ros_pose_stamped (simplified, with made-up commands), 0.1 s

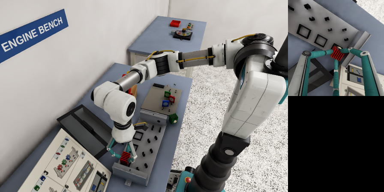R 376 229 65, 0 0 -100, -11 99 0, 29, tips 0 -17 198, 19 12 199, -19 11 199. Base. Camera 148 557 741, 32 -68 -66, -90 -43 2
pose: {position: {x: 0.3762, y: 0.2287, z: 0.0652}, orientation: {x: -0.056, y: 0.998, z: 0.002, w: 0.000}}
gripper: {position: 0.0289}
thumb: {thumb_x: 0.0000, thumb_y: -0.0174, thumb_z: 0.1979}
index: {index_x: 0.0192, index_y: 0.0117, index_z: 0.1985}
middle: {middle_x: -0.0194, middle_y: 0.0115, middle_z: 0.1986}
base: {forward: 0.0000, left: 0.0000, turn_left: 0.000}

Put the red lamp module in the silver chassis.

pose: {position: {x: 0.3770, y: 0.2283, z: 0.0654}, orientation: {x: -0.056, y: 0.998, z: 0.005, w: -0.003}}
gripper: {position: 0.0138}
thumb: {thumb_x: 0.0000, thumb_y: -0.0113, thumb_z: 0.1963}
index: {index_x: -0.0077, index_y: 0.0047, index_z: 0.1886}
middle: {middle_x: 0.0065, middle_y: 0.0044, middle_z: 0.1895}
base: {forward: 0.0000, left: -0.0001, turn_left: 0.000}
